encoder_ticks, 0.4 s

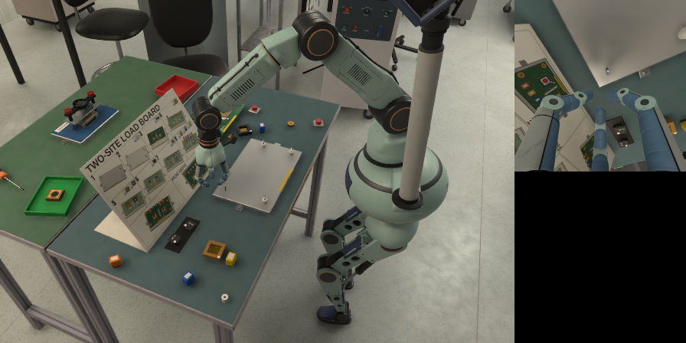R joints -26 34 88 -5 51 -86, 489 238 76, 0 0 -100, -41 91 0, 26, tips 0 -21 146, 18 10 146, -18 11 147. Torso joints 275. Base. Camera 160 1122 987, 15 -71 -68, -98 -21 1
1757,2436,3049,1997,2627,1072,26,0,-21,146,18,10,146,-18,11,147,275,0,0,2048

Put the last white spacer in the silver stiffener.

1642,2465,2999,1982,2656,1193,27,0,-21,147,19,11,146,-18,11,147,275,0,0,2048
